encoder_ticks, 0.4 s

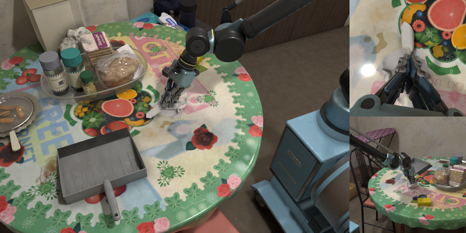R joints -66 21 129 11 67 150, 500 678 27, -2 43 -90, 100 7 1, 2. Camera -241 959 832, 62 -26 -75, -39 -92 0
1292,2283,3510,2178,2811,3751,2

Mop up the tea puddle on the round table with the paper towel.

1244,2242,3533,2159,2803,3801,0
